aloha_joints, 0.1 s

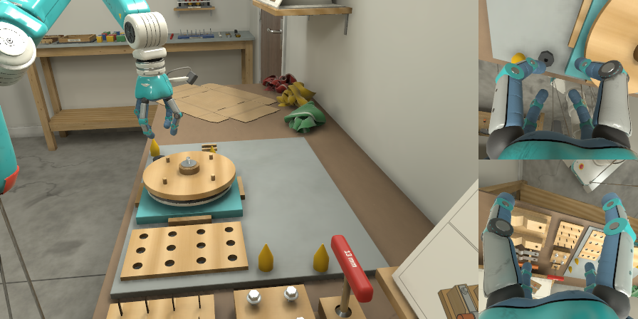R joints 116 50 -76 96 121 -97 -17, 404 -110 321, 0 0 -100, 0 100 0, 126, tips 0 -73 123, 72 0 123, 0 72 123, -72 0 123. L joints 34 128 -50 138 -73 58 27, 243 458 116, 1 0 -100, 100 1 1, 53, tips 0 37 123, 30 0 123, 0 -30 123, -31 0 123. Torso joints 442. Base. Camera 732 -188 425, -37 82 -45, 92 40 -2
[0.596, 2.240, -0.872, 2.408, -1.270, 1.009, 0.474, 0.42, 0.000, 0.037, 0.123, 0.030, 0.000, 0.123, 0.000, -0.030, 0.123, -0.031, 0.000, 0.123, 2.024, 0.869, -1.335, 1.667, 2.108, -1.692, -0.304, 1.00, 0.000, -0.073, 0.123, 0.072, 0.000, 0.123, 0.000, 0.072, 0.123, -0.072, 0.000, 0.123, 0.442, 0.000, 0.000, 0.000]

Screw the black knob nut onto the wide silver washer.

[0.569, 2.288, -0.972, 2.429, -1.310, 0.906, 0.393, 0.37, 0.000, 0.033, 0.123, 0.026, 0.000, 0.122, 0.000, -0.025, 0.122, -0.025, 0.000, 0.122, 2.024, 0.868, -1.335, 1.666, 2.108, -1.692, -0.304, 1.00, 0.000, -0.073, 0.123, 0.072, 0.000, 0.123, 0.000, 0.072, 0.123, -0.072, 0.000, 0.123, 0.442, 0.000, 0.000, 0.000]
